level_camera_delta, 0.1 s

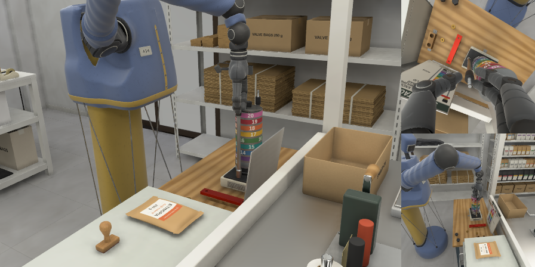R 120 454 1433, -1 100 -1, 19 1 98, 24, tips 0 -24 176, 15 24 178, -15 21 177. Base. Camera 1556, -1 36 93, 100 4 0

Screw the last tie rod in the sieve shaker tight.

R500501500500453500502t500500500i500499500m500504501
